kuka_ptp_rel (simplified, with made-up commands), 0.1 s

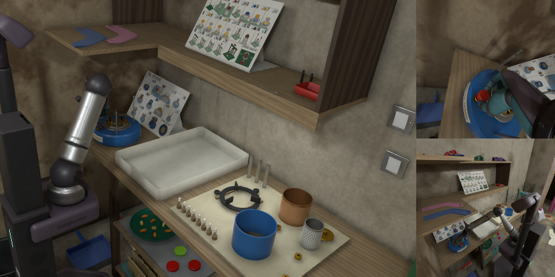R joints -28 38 32 85 -23 26 2, 429 491 112, 0 0 -100, 45 89 0, 13, tips 14 27 124, 15 66 125, 7 45 63, -10 43 55, -22 42 51. Torso joints 565. Base. Camera -363 -1188 1008, 61 64 -46, 75 -65 9

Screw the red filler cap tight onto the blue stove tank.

GRIP(0.0)
